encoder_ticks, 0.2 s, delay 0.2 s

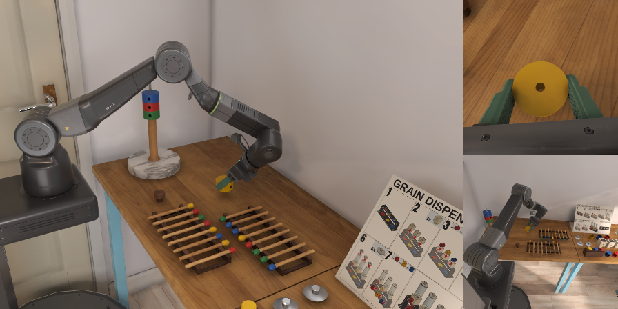R joints 24 69 50 23 96 -149, 567 -197 55, -33 58 -74, 87 50 0, 57. Torso joints 484. Camera -113 -1326 800, 48 76 -44, 85 -52 2
2323,2835,2616,2314,3143,350,57,484

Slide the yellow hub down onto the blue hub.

2303,2677,2734,2372,3144,448,46,484
